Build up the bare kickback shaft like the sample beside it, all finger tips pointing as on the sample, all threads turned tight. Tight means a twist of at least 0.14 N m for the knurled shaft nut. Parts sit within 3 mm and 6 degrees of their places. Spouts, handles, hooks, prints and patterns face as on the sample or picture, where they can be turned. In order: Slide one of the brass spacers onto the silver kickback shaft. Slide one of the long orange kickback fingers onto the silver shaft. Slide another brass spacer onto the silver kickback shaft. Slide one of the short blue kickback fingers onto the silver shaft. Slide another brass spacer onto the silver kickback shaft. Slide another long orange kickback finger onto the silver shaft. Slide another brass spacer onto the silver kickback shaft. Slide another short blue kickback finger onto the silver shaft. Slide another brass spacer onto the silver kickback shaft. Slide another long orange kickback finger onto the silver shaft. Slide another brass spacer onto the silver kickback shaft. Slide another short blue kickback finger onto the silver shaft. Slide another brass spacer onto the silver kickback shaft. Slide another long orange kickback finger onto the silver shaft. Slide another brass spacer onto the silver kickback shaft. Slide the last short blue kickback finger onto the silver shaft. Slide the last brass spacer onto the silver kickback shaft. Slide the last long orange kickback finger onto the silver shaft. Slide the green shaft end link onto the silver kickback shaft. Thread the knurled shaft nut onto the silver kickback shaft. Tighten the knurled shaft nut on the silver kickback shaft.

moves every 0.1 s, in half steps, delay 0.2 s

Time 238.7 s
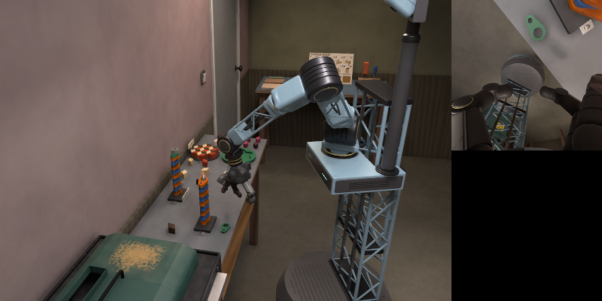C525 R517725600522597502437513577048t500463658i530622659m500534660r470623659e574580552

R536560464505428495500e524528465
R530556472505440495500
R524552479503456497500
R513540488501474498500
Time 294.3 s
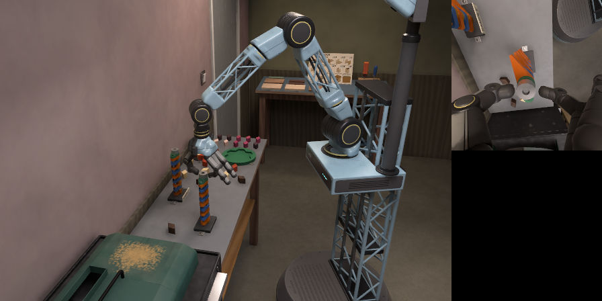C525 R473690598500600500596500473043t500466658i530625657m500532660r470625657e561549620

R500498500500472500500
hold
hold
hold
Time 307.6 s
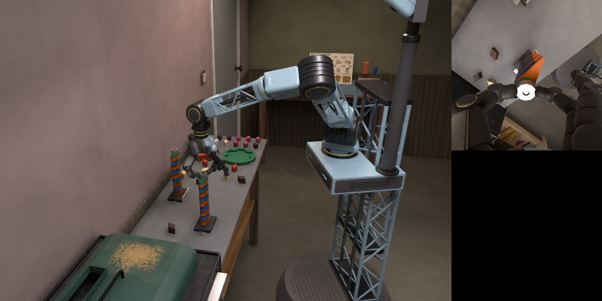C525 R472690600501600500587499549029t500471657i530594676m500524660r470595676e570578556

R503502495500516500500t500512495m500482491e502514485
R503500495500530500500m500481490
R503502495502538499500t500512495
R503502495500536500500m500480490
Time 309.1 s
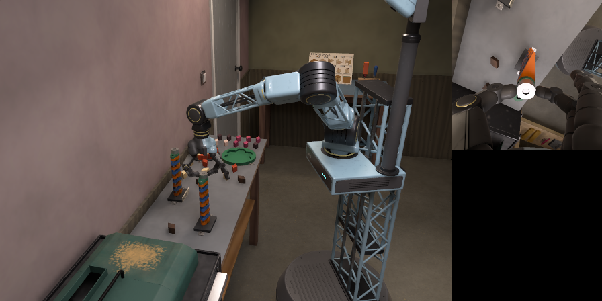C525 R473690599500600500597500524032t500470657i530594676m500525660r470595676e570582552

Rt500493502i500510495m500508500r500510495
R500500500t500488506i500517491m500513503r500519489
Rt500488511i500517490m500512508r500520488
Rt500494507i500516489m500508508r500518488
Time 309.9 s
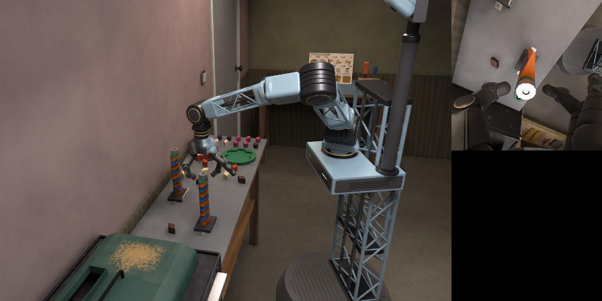C525 R473690599500600500597500523060t500457667i530621660m500541668r470621660e570582552

Ri500505496
Rt500500499
Ri500503497
R500498500
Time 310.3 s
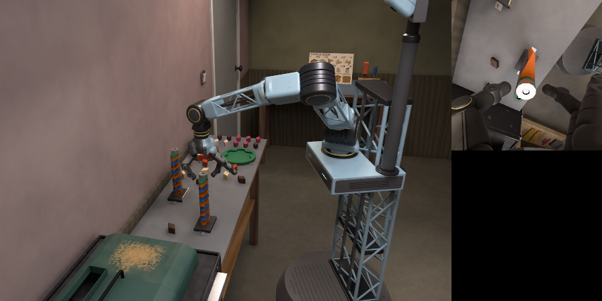C525 R473690599500600500597500523060t500458667i530623659m500541669r470625657e570582552

R502484501
R504468501
R511454501
R518448504e528478503
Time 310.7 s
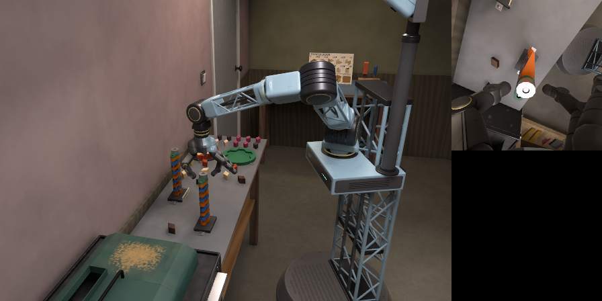C525 R473688599500600500597500523060t500458666i530625657m500541669r470624657e571582552

R526440504
R530438503
R526448504
R518462504
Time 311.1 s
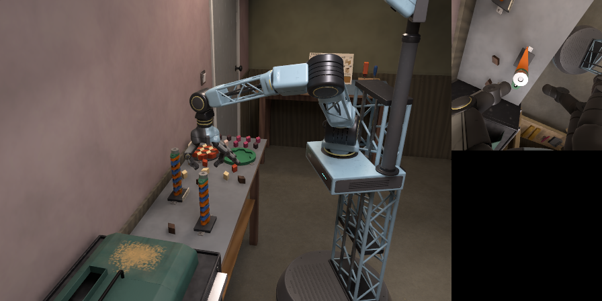C525 R477677599500600500597500523060t500457666i530625657m500541669r470624657e577577553

R509480502
hold
hold
hold
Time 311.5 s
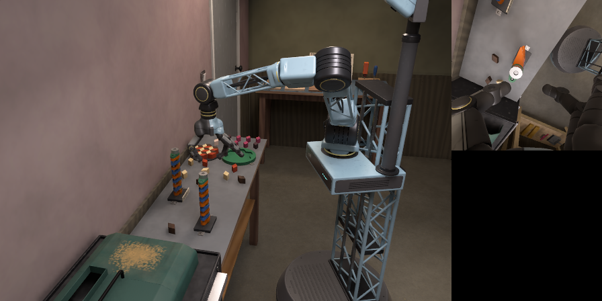C525 R480670600500600500597500523060t500457666i530625657m500541669r470624657e582572555

hold
hold
hold
hold
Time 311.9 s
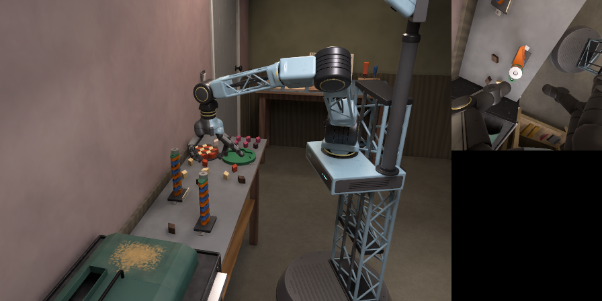C525 R480670600500600500597500523060t500457666i530625657m500541669r470624657e582572555

hold
hold
hold
hold
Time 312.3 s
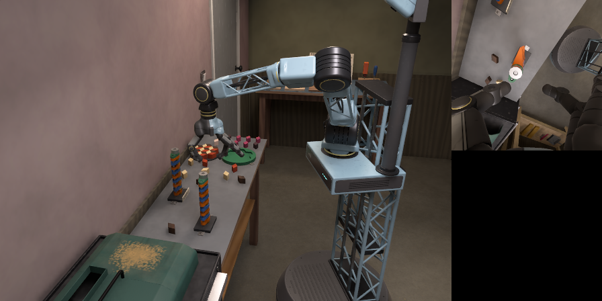C525 R480670600500600500597500523060t500457666i530625657m500541669r470624657e582572555

hold
hold
hold
hold
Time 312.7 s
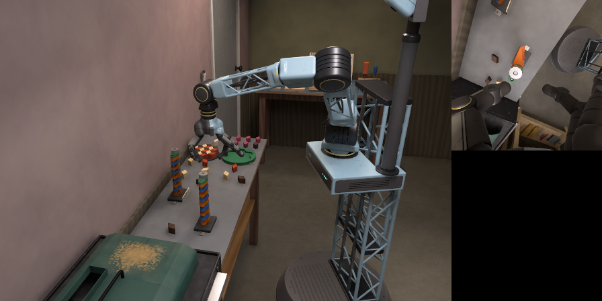C525 R480670600500600500597500523060t500457666i530625657m500541669r470624657e582572555

done
